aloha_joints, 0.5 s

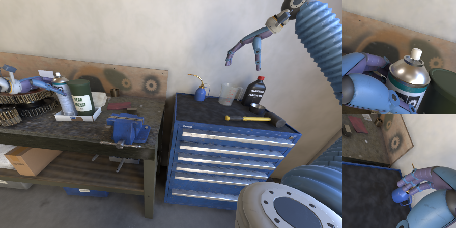R joints 83 110 -29 106 108 -95 6, 347 -718 301, 0 0 -100, 100 0 0, 116, tips 15 -27 139, 23 111 142, 6 111 142, -11 111 137. L joints 93 28 -75 75 -68 31 -146, 935 -75 96, -14 -87 -46, -96 24 -16, 69, tips 15 -1 145, 23 -85 142, 6 -85 142, -11 -83 138. Torso joints 240. Camera 127 -67 346, 62 -62 -49, -67 -74 10
[1.630, 0.482, -1.310, 1.307, -1.182, 0.537, -2.541, 0.60, 0.015, -0.001, 0.145, 0.023, -0.085, 0.142, 0.006, -0.085, 0.142, -0.011, -0.083, 0.138, 1.440, 1.916, -0.500, 1.849, 1.882, -1.662, 0.102, 1.00, 0.015, -0.027, 0.139, 0.023, 0.111, 0.142, 0.006, 0.111, 0.142, -0.011, 0.111, 0.137, 0.240]

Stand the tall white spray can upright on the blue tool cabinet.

[1.648, 0.481, -1.300, 1.296, -1.177, 0.558, -2.534, 0.46, 0.017, -0.052, 0.143, 0.021, -0.052, 0.134, 0.006, -0.065, 0.137, -0.010, -0.073, 0.136, 1.441, 1.917, -0.501, 1.850, 1.883, -1.662, 0.101, 1.00, 0.015, -0.027, 0.139, 0.023, 0.111, 0.142, 0.006, 0.111, 0.142, -0.011, 0.111, 0.137, 0.240]
